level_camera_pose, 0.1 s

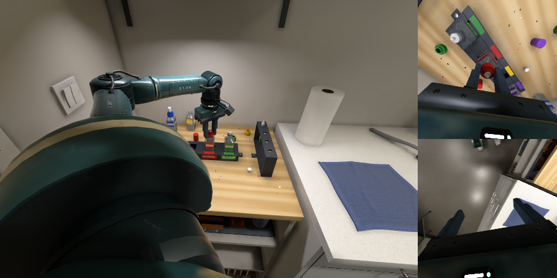R 378 178 4, 0 100 0, -50 0 87, 110. L 4 428 592, -1 100 -1, -81 -1 -58, 29. Base. Head 60 38. Camera 1418, 0 61 79, 100 0 0
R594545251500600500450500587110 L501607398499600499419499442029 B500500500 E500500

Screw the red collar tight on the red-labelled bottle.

R595545251 L501607398500600500401500489023
